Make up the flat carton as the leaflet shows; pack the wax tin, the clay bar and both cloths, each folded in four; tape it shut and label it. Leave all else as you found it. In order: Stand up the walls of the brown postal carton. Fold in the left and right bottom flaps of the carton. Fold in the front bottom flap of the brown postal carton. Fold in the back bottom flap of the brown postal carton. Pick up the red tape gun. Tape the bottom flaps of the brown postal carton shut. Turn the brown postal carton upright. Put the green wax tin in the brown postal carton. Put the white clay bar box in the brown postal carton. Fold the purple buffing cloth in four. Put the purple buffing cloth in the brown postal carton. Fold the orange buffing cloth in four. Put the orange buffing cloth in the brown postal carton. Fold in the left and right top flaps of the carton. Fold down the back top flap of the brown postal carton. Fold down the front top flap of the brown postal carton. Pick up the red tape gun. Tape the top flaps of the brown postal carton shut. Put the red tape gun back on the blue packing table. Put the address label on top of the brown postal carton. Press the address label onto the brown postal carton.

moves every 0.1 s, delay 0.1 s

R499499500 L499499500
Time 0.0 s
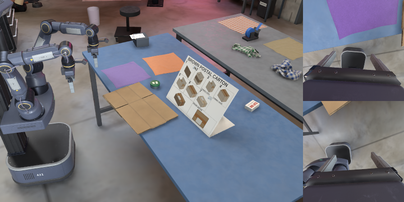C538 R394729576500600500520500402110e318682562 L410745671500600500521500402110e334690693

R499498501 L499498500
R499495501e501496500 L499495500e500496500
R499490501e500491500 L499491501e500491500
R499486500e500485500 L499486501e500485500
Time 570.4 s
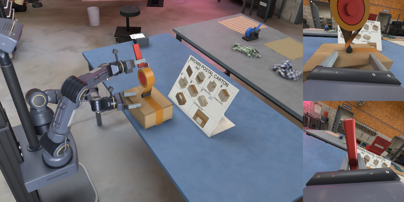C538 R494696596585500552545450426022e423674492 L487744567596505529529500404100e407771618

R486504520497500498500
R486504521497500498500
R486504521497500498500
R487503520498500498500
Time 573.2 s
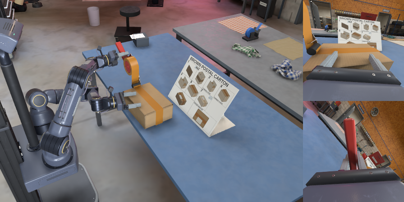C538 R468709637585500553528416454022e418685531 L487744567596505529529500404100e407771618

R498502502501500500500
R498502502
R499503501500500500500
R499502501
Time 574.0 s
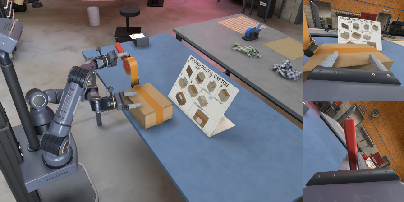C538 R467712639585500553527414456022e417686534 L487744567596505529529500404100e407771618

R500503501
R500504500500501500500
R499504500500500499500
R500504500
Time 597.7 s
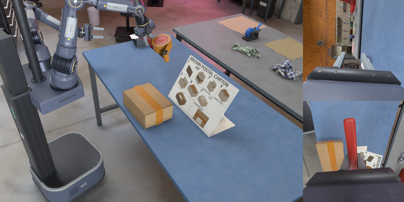C538 R501681619524595519576469558022e413608587 L418710719597514520487599497050e292672727

L500499498 B520534517
B515525512
B510517508
B506508504
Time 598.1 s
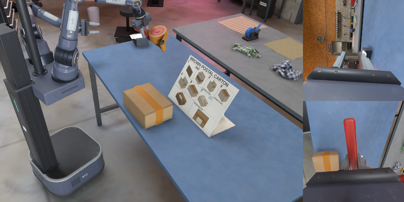C538 R496681644524595520572469562022e410608607 L408710740596514525487599496050e281672741

B507501501
B515498501
B528496502
B540495503
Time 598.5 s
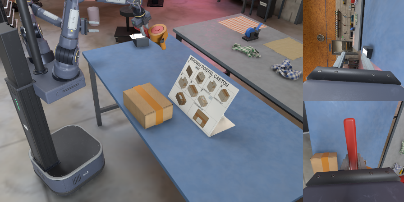C538 R497681647524595521572469562022e412608612 L408710743596513526487599497050e282672745

B552494504
B559493505
B564492505
B566492505
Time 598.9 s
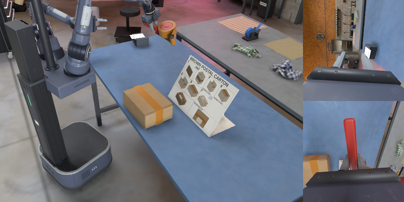C538 R513681663523595520571469563022e427608626 L422710757595514527487599496050e296672757

B566492505
B561493505
B557493504
B548494503
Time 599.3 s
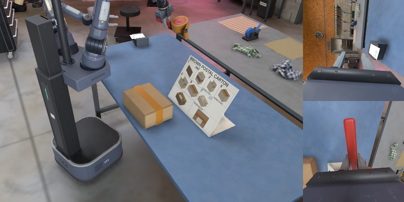C538 R533681683523595521570469564022e447608644 L441710776595514528487599496050e314672774

B536496503
B523497502
B510499501
hold
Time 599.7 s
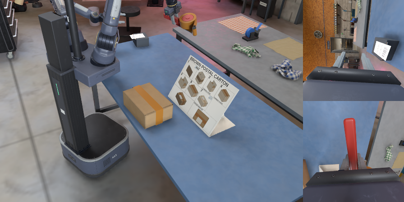C538 R545681695522595521570469565022e459608655 L452710787595514529487599496050e325672784

hold
hold
hold
hold
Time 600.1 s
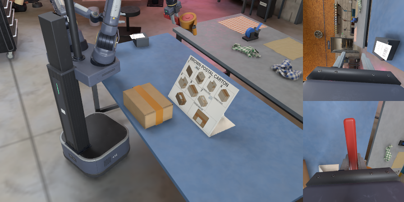C538 R545681695523595521570469565022e460608655 L452710787595514529487599496050e326672784

hold
hold
R509511494498501501500
R518525490497502502500
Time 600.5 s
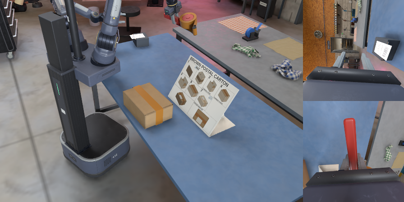C538 R545681695523595521570469565022e460608656 L452710787595514529487599496050e326672784

R524533488496502503500
R524531488496502502500
R523530487496502502500
R523530487496502502500e529522521
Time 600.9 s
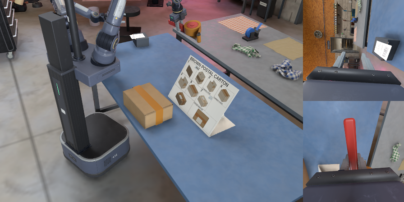C538 R553693691518597516573476564022e470613664 L452710788595514529487599496050e326672784

R523531487496502503500e530524520
R523530488496503503500e530526517
R522529488496503502500e529526513
R522530488496502502500e529528511
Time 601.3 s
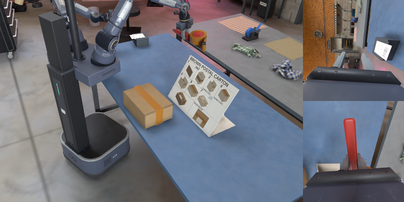C538 R563707687512599511576484563022e482623671 L452710787595514529487599496050e326672784

R521529488497501501500e528527508
R519530488497501501500e526528507
R516530488497502501500e524528506
R514530488497501501500
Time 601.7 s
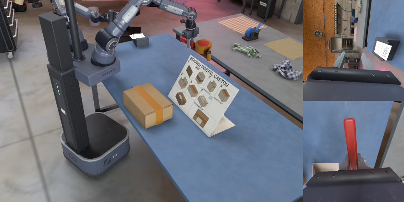C538 R572720682508599507578490562022e494635674 L452710787595514529487599496050e326672784

R512530488497501501500
R511531487
R509530488498500500500
R509530487498500501500
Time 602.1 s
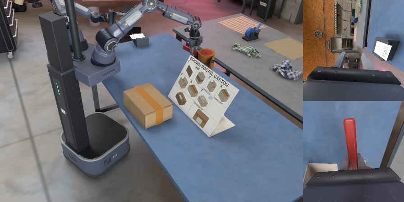C538 R578734677504600504579494561022e502646674 L452710787595514529487599496050e326672784

R509530488498500501500
R509531488498500500500
R508529490498500500500e513528500
R506526491498500500500e512528499
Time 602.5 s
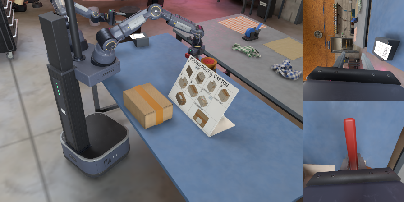C538 R582748672502600502579498562022e509656672 L452710787595514529487599496050e326672784

R505524493e510524499
R503522495e509520499
R502518497499500499500e507516500
R500518498e506515500
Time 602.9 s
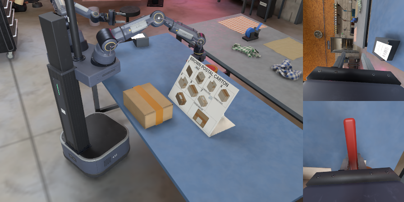C538 R584759670500600501579500562022e513666671 L452710787595514529487599496050e326672784

R500515499e504513501
R499513499e503511502
R499510500e503509502
R499507500e503507501
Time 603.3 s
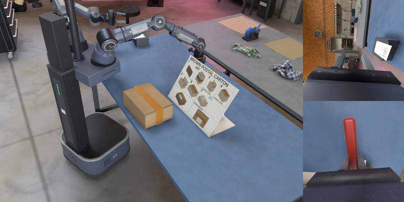C538 R584767669500600500579500562022e514672671 L452710787595514529487599496050e326672784

R499506499e502507501
R500504499e502506503
R500503499
R499502500
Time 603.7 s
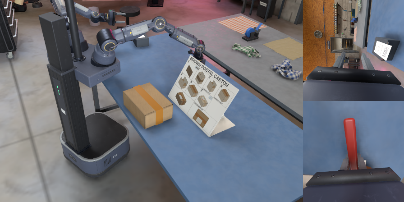C538 R584770669500600500579500562022e515675671 L452710787595514529487599496050e326672784

hold
hold
R500498499
hold
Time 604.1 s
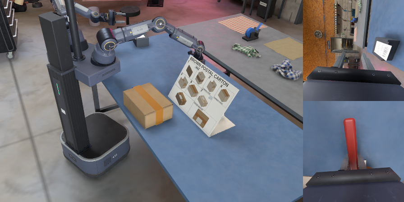C538 R584771669500600500579500562022e515675671 L452710787595514529487599496050e326672784

R500499499500500500528
R499499500
hold
hold
